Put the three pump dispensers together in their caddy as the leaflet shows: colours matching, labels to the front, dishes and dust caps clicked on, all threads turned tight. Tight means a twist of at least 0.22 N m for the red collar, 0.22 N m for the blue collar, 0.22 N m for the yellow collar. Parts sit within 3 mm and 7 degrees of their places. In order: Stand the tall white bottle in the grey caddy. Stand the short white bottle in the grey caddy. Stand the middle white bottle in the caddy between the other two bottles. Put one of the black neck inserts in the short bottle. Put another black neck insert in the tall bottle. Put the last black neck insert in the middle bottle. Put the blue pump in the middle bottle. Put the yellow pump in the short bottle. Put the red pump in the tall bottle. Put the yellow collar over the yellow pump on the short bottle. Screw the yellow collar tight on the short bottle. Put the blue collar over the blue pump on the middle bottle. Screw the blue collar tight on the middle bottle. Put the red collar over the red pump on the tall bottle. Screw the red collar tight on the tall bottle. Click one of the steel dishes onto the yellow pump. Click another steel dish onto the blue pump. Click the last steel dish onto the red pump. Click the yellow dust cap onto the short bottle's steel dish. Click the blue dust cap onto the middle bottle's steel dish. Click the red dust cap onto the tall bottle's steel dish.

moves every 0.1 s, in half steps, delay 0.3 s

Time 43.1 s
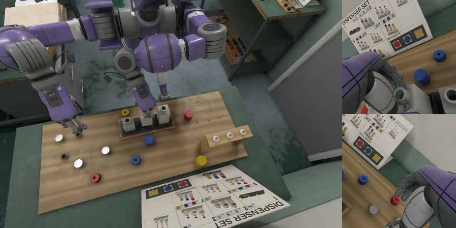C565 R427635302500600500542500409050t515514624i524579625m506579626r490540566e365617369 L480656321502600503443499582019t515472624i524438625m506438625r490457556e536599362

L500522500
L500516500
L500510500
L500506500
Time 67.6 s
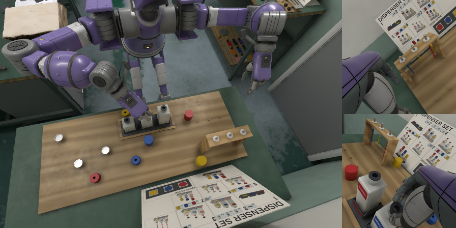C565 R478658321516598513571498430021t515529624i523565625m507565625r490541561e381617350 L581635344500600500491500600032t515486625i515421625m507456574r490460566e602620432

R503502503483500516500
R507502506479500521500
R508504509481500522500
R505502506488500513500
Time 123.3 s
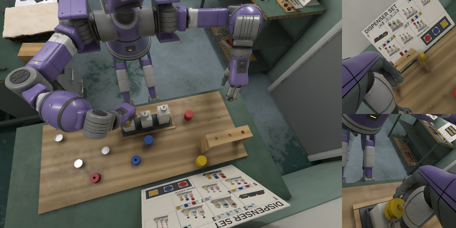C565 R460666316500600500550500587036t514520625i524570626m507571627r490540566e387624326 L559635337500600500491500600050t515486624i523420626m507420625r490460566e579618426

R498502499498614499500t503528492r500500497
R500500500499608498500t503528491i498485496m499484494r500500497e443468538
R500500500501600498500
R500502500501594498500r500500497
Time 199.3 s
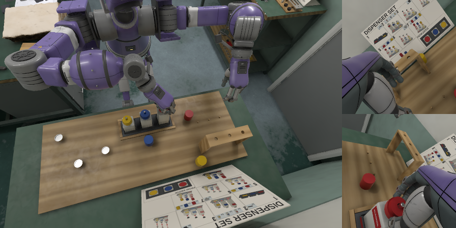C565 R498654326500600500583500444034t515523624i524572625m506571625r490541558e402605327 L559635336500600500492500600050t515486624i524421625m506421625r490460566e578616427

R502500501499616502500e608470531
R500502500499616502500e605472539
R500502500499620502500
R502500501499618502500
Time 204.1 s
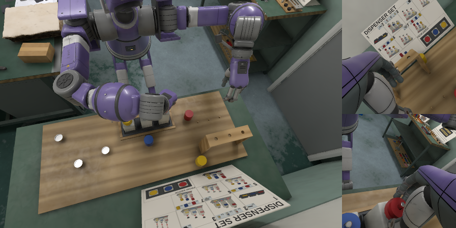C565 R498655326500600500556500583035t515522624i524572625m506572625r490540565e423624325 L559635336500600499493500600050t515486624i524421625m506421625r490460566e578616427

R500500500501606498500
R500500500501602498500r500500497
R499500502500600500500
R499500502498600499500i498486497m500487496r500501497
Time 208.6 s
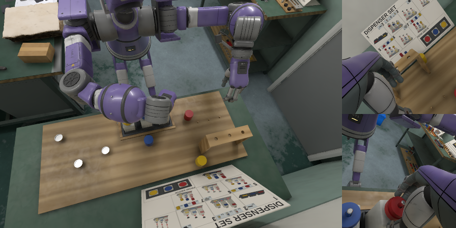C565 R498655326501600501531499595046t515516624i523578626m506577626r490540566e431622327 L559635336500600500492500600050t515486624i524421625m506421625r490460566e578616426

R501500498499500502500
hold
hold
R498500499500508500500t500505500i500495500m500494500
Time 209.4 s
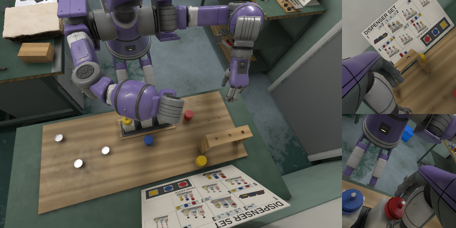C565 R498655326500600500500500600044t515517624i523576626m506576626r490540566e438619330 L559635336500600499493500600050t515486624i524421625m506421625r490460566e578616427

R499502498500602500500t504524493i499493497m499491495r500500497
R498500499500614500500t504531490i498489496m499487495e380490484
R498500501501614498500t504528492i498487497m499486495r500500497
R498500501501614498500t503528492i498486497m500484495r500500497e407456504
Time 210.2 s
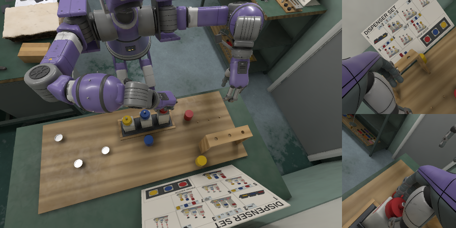C565 R498655326499600500592501540034t515522624i524571625m506571625r490540562e406615325 L559635336500600499493501600050t515486624i524421625m506421625r490460566e578616426

R499502502500594500500e520454516
R500502500500596500500e538478507
R502500499500602500500r500501499
R502500499500608500500
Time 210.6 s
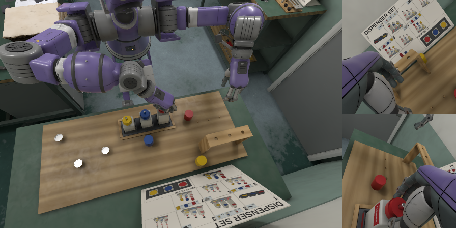C565 R498655326499600499596500472034t515522624i524570625m506571625r490541558e400597330 L559635336500600500493500600050t515486624i524421625m506421625r490460566e578616426

R502502501498614501500e595496509
R500502500498614501500r499501499e600516506
R500502500499614502500
R502500501499614502500
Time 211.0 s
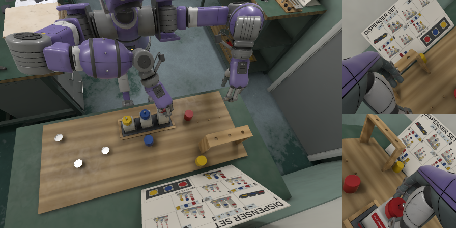C565 R498655326500600501554501416034t515522624i524570625m506571625r490542556e411592332 L559635336500600500493500600050t515486624i524421625m506421625r490460566e578616426

R502500501499614502500e594532519
R502502501499616502500
R500504500499616502500e577526529
R500502500499606502500e567498540
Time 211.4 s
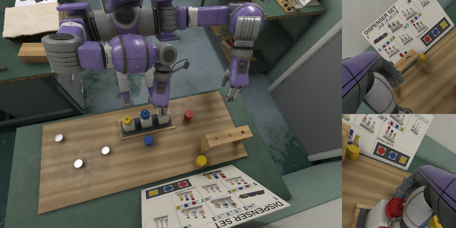C565 R498655326500600500478500402034t514522624i524570625m506571625r489543555e431594335 L559635336500600500493500600050t515486624i524421625m506421625r490460566e578616426

R499500502499568502500
hold
hold
hold
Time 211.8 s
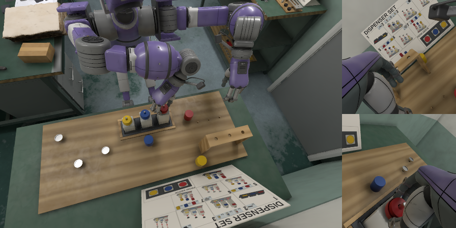C565 R498655326500600500415500448034t514522624i524570625m506571625r489543555e447599341 L559635336500600500492500600050t515486624i524421625m506421625r490460566e578616426

R500500500500498500500t504522494i499489497m500489496
R500500500500496500500t501507499i500496499m500496499
R500500500500494500500t500499500i500501500m500501500
R500500500500492500500t499499500i499501500m500501500
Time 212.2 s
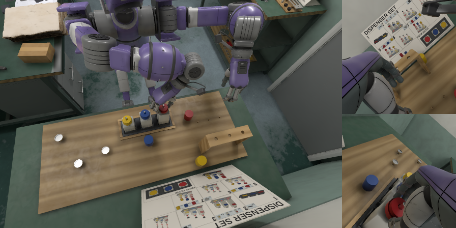C565 R498655326499600500409499458034t514522624i524570625m506571625r489543555e449599342 L559635336500600499493501600050t515486624i524421625m506421625r490460566e578616426

R500500500500484500500t500499500i499502500m500502500
R500500500500470500500t500498500i500502500m500502500e482500489
R498500499500438500500t500495500i500506500m500505500r500499502
R498500499500412500500t500496500i500505500m500504500r500499505
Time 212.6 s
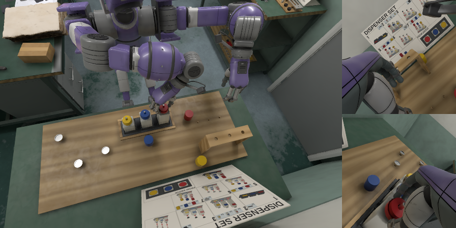C565 R498655326500600500411500454038t514520624i524572626m506573626r489543555e448599342 L559635336500600499493500600050t515486624i524421625m506421625r490460566e578616426

R498500499500396500500t500498500i500503500r501498507
R500498500500394500500t501500500r501498506
R500500500501394498500r500499505
R499500502501394498500r500500503e407522462
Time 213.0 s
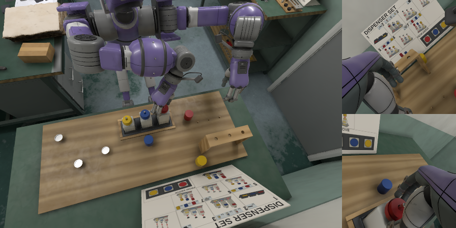C565 R498655326499600500442499418047t514516624i524578626m506578626r489542559e442597338 L559635336500600499493500600050t515486624i524421625m506421625r490460566e578616426

R498500501502396501500r500500502
R498500499502396501500
R501500498502396499500e408534480
R498500499501396498500
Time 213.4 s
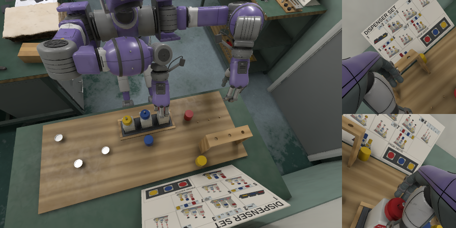C565 R498655326500600499514499401047t515516624i524578626m506578626r490540565e425597332 L559635336500600499493501600050t515486624i524421625m506421625r490460566e578616426

R498500499501394498500
R499502498502394499500
R501500496502398499500e471548492
R501500496502400499500
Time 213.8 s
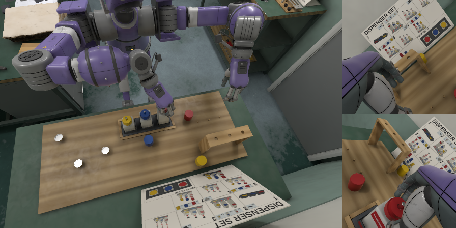C565 R498655326499600499571500429047t515516624i524578626m506578626r490540566e407604327 L559635336500600499493501600050t515486624i524421625m506421625r490460566e578616427

R503500497502396501500
R502500499502396501500
R502502501502392501500e568538495
R502502501502398501500
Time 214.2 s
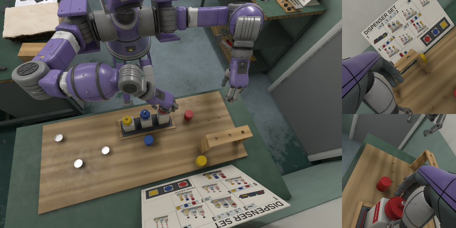C565 R498655326500600499600500504047t515516624i524578626m506578626r490540566e400614325 L559635336500600499492500600050t515486624i524421625m506421625r490460566e578616426

R502500501501430498500
hold
R498500499499494502500
hold
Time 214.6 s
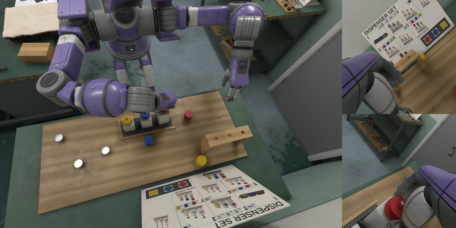C565 R498655326500600500573500569047t515516624i524578626m506578626r490540566e412623324 L559635336500600499493501600050t515486624i524421625m506421625r490460566e578616426

hold
R502500501500508500500t500502500i500497500m500497500
R500500500500518500500t500508500i500492500m500491500
R498500499500536500500t500512500i500488500m500487500
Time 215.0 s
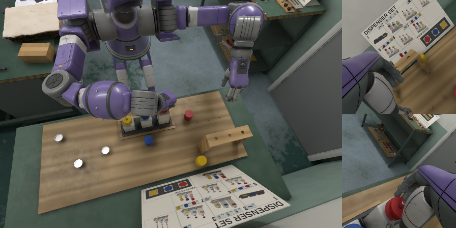C565 R498655326500600500568500573047t515516624i524578626m506578626r490540566e416623324 L559635336500600500493500600050t515486624i524421625m506421625r490460566e578616427

R498500499500554500500t500511500i500487500m500487500e451488498
R500500500500580500500t501505499i499497499m500498498
R498502499500598500500t503517496i498495498m499495496r500501498
R498502499500604500500t504529491i498490496m499490494r500500497e449444510
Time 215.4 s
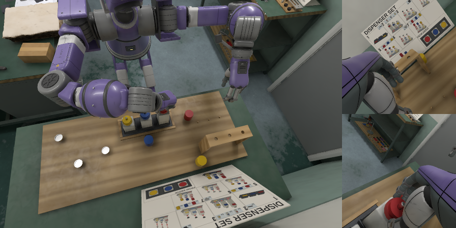C565 R498655326500600500580500560036t514520625i524571626m507570627r490540566e413623324 L559635336500600499493501600050t515486624i524421625m506421625r490460566e578616427

R499502502500604500500t504529491i498487496m499487495r500500497
R501500502500602500500t503529491i498483495m500484495r500500497
R501500502501602498500r500500497
R500500500501604498500r500500497e544448513
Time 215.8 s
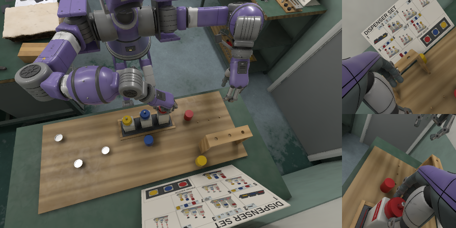C565 R498655326499600499600501498034t515522624i524571626m506571625r490540563e401616325 L559635336500600499493501600050t515486624i524421625m506421625r490460566e578616426

R500500500500608500500r500501497
R502500501499610502500e586452519
R502500501499614502500i498484496r500501498
R502500501498612501500
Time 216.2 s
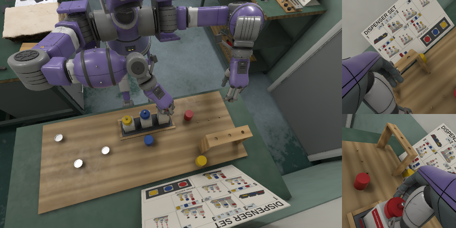C565 R498655326500600500573500432034t515522624i524571625m507570626r490541560e404604327 L559635336500600500493500600050t515486624i524421625m506421625r490460566e578616426

R502500501498614501500t504529491r500501498e604484530
R502500501499612502500
R500502500499612502500
R500502500499586502500e566512523
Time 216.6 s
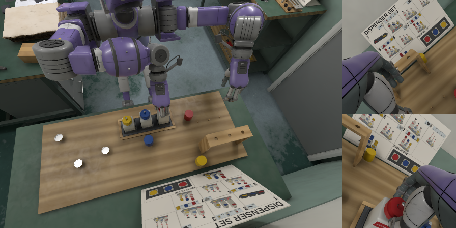C565 R498655326500600500503500400034t514522624i524571625m507570626r490542557e422597331 L559635336500600500493500600050t515486624i524421625m506421625r490460566e578616426

R499502502499542502500
R499500502
hold
Rt504527492m499486495r500501500
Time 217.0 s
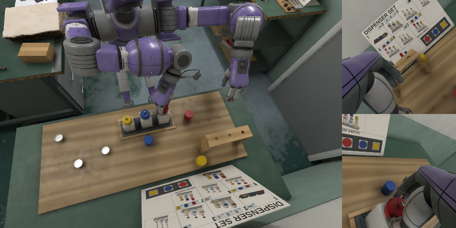C565 R498655326500600500444500417033t515522624i524571626m507570626r490543556e439598337 L559635336500600500492500600050t515486624i524421625m506421625r490460566e578616426

Rt502514497i499492498m500493498
R500500500500498500500t499500500i500501500m501500500r500499500
R500500500500496500500t500499500m500501500r500499500
R500500500500496500500t500499500i500502500m500502500
R500502500500488500500t500499500i500502500m500502500
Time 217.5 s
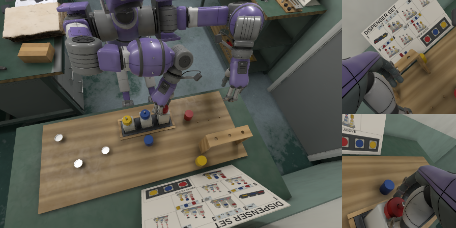C565 R498655326500600500440500420035t515521624i524571626m506570626r490543556e440598337 L559635336500600499493501600050t515486624i524421625m506421625r490460566e578616426

R500502500500476500500t500498500i500503500m500503500
R500500500500450500500t500495500i500505500m500506500r500499504
R500498500500422500500t500497500i500503500m500504500r500498506e441488481
R498500499500402500500r500498506
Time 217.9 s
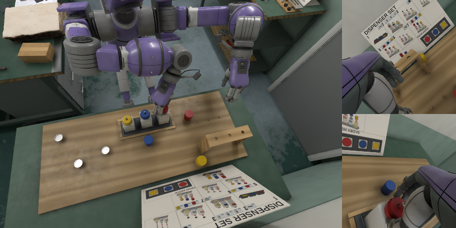C565 R498655326500600500445500416040t515519625i524574626m507573626r490542556e439598337 L559635336500600499493500600050t515486624i524421625m506421625r490460566e578616426

R498500499500396500500m500500499r500499506
R498500499502394501500e403512474
R500500500502396499500
R500500500501396498500
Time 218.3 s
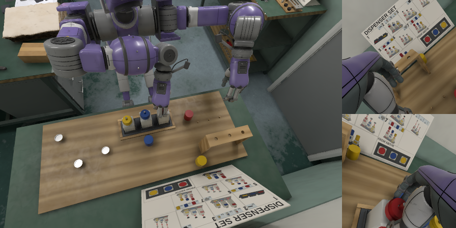C565 R498655326500600500499499400047t514516624i524577626m507578626r490540562e429596333 L559635336500600499493501600050t515486624i524421625m506421625r490460566e578616427

R498500499501398498500e419538485
R498500499502398499500
R499498498502398499500
R501500496501422498500r500500501
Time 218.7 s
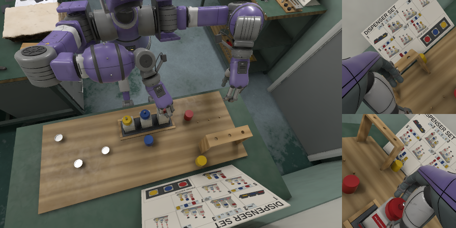C565 R498655326499600499566500425047t514516624i524577626m507577625r490540565e410601328 L559635336500600499493501600050t515486624i524421625m506421625r490460566e578616427

R501500496501460496500
R502500501
hold
hold
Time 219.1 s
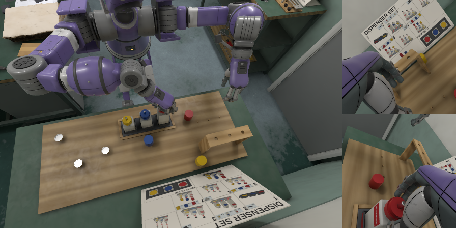C565 R498655326500600499597500477047t514516624i524577626m507577625r490540566e400609326 L559635336500600499493501600050t515486624i524421625m506421625r490460566e578616427

R500500500500508500500t501506500i500494500m500495500
R500500500500518500500t501512500i500488500m500489500
R500500500499534502500t500512500i500487500m500488500
R500502500499552502500t500501499i499498499m500498500e519466508
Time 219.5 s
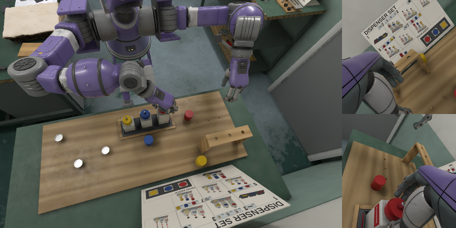C565 R498655326500600500598500478046t514516625i524577626m507577625r490540566e400611326 L559635336500600499493500600050t515486624i524421625m506421625r490460566e578616426

R499502502501574502500t502512497i498496498m499497498r500500498
R499502502502592501500t504524493i498491497m499493496r500500497
R500502500500602500500t504530491i498486496m499488495r500500497e571458514
R500502500498602501500r500500497
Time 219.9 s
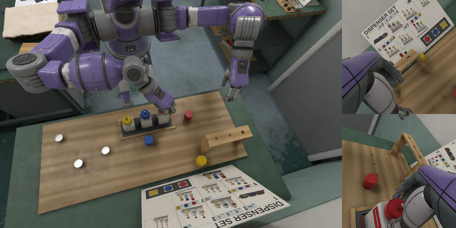C565 R498655326500600500591500458036t514519625i525570626m507571626r490540566e401607327 L559635336500600500493500600050t515486624i524421625m506421625r490460566e578616426

R500500500498602501500i498485496m500486496r500500497e591468522
R502500501499602502500r500500497
R502500499499602502500r500500497e595484530
R502502501499596502500
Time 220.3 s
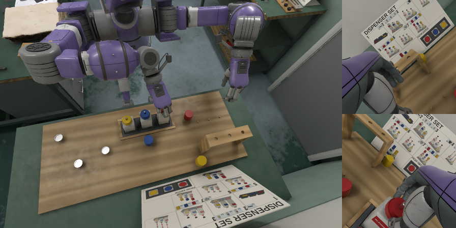C565 R498655326500600500544500410034t514522624i524570625m506571625r490540563e414599329 L559635336500600500493500600050t515486624i524421625m506421625r490460566e578616426

R500500500499582502500r500501497
R500500500499566502500
R500500500500556500500
R500502500500550500500r500501499
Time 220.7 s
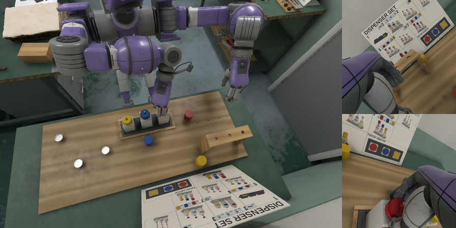C565 R498656326500600500468500405034t514522624i524570625m507571625r490540559e432596335 L559635336500600500492500600050t515486624i524421625m506421625r490460566e578616426

R502502501500532500500
hold
R500500500t505528491m499486495r500501499
hold
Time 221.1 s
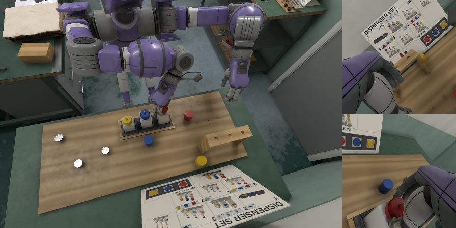C565 R498656326500600500435500424034t514522624i524570625m507571625r490542557e441598337 L559635336500600500493500600050t515486624i524421625m506421625r490460566e578616426

Rt504522495i499489498m499489497
R500500500500498500500t501507499i500496499m500496499
R500500500500496500500t500499500i500501500m501500500r500499501
R500500500500496500500t500499500m501501500
R501500498500494500500t500499500i499502500m500502500
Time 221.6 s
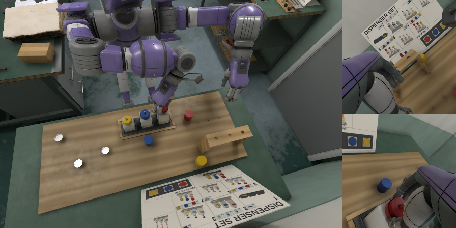C565 R498656326500600500433500426034t514522624i524570625m506571625r490543556e442599338 L559635336500600499493500600050t515486624i524421625m506421625r490460566e578616426

R500500500500484500500t500499500i500502500m500503500
R498500499500468500500t500496500i500505500m500505500r500500501
R498500499500434500500t501496500m500503500r500499505
R498500499500404500500t501498500r500499505
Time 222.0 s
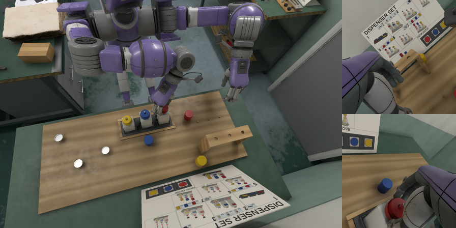C565 R498656326500600500436500424039t514519624i524572625m507573625r490542556e442599337 L559635336500600500493500600050t515486624i524421625m506421625r490460566e578616426

R498500501501386498500r500499506e407498469
R498500501501382498500r500499505
R500500500501384498500e395518474
R500502500500384500500r500500502
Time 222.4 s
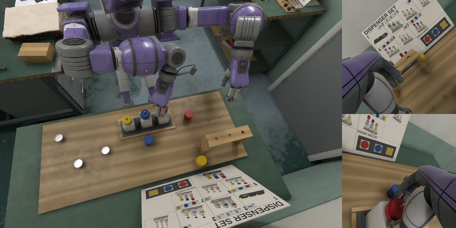C565 R498656326499600500473500404046t514516624i524577625m507577625r490541561e433598334 L559635336500600499493501600050t515486624i524421625m506421625r490460566e578616426

R500500500502386499500
R498500499502394499500e423544486
R499500496501430498500
R501498498501468498500
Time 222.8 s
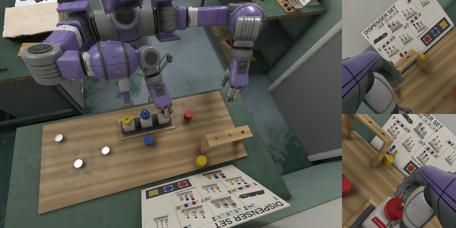C565 R498656326499600499553500415046t515516624i524577625m507577625r490540565e412601329 L559635336500600500493500600050t515486624i524421625m506421625r490460566e578616426

R502500501
hold
hold
hold
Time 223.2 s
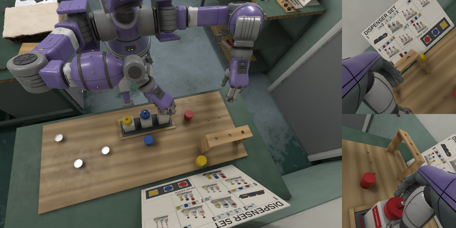C565 R498655326499600499588500453046t515516624i524577625m507577625r490540566e402607327 L559635336500600499493501600050t515486624i524421625m506421625r490460566e578616426

R500500500500508500500t500505500i500495500m499495500
R500500500500518500500t500511500i500489500m499489500
R500500500500534500500t500512500i500488500m500488500
R500502500500550500500t500502500i500496500m500491500
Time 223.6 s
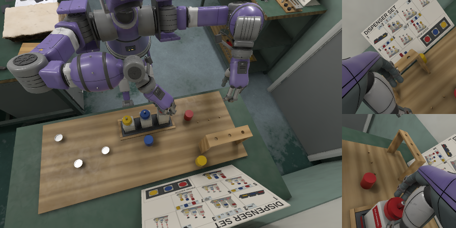C565 R498656326500600500588500452046t515516624i524577625m507577625r490540566e402607327 L559635336500600500493500600050t515486624i524421625m506421625r490460566e578616426

R500502500500562500500t503511497i499496498m500496497r500500499e543472508
R499504502500568500500t505523494i498492497m499492496r500500497
R499502502499572502500t506532490i498488496m499489494
R500500500499572502500t507529492m499487495r500500497e566474515
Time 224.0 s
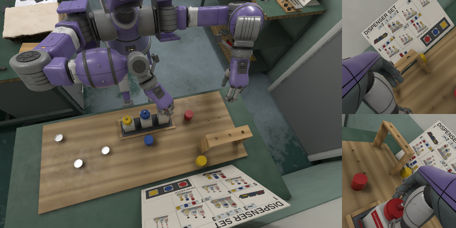C565 R498655326500600500572500431036t512519625i525570626m507569627r490540566e405605327 L559635336500600500493500600050t515486624i524421625m506421625r490460566e578616426

R502500499499572502500t509529491i497485496m499485494r500500497
R501500498500568500500t511529492m500485495
R500500500500556500500t513529492r500500497
R498500499500538500500
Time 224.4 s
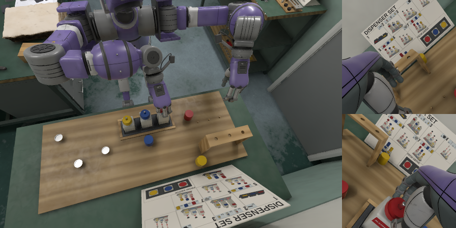C565 R498656326500600500531500405033t509522624i525570625m506571625r490540562e416599329 L559635336500600499493500600050t515486624i524421625m506421625r490460566e578616426

R498502499499528502500t515530491i497488497m499484494r500501497
R500500500500498500500
Rt517530491r500501498
hold
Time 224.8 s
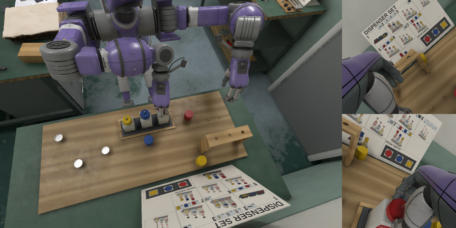C565 R498656326500600500500500400032t508522624i525568625m507571625r490540559e426598332 L559635336500600500493500600050t515486624i524421625m506421625r490460566e578616426

hold
Rt515530490r500502499
Rt513526492i497489497m500486495r500501499
R498500499500502500500t506511498i498495499m500494498r499500500
